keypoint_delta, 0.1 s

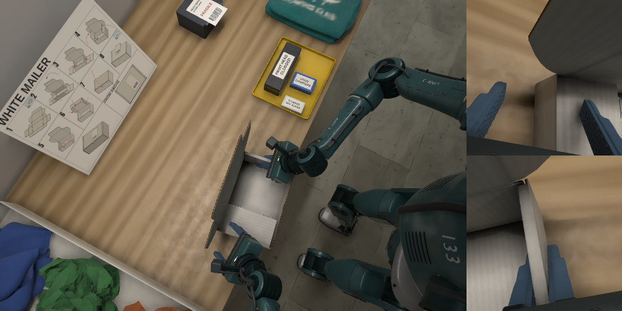R 80 996 238, -54 82 19, 33 0 94, 9. L -25 939 8, -42 78 47, 47 -25 84, 80. Base. Camera 1824, -1 97 25, 100 1 0

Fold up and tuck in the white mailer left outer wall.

R502516501501498510495498493 L499503501502501503498501495 B500500500
